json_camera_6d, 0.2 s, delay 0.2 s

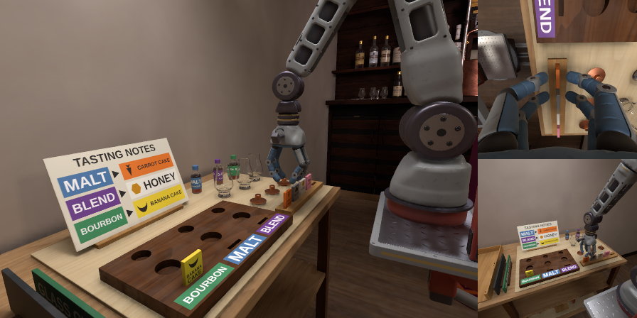R 140 51 772, 3 98 22, -85 -9 52, 27, tips 18 -21 146, 18 22 146, -18 21 146, -18 -22 146. Base. Camera 336, -3 -98 -21
{"arm": {"position": [0.140, 0.051, 0.772], "rotation": [-0.531, 0.196, -0.824, -0.847, -0.093, 0.524], "gripper": 0.027, "thumb": [0.018, -0.021, 0.146], "index": [0.018, 0.022, 0.146], "middle": [-0.018, 0.021, 0.146], "ring": [-0.018, -0.022, 0.146]}, "base": [0.000, 0.000, 0.000]}

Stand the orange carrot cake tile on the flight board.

{"arm": {"position": [0.142, 0.072, 0.780], "rotation": [-0.531, 0.196, -0.824, -0.847, -0.093, 0.524], "gripper": 0.011, "thumb": [0.018, -0.016, 0.145], "index": [0.018, 0.015, 0.145], "middle": [-0.018, 0.014, 0.145], "ring": [-0.018, -0.014, 0.145]}, "base": [0.000, 0.000, 0.000]}
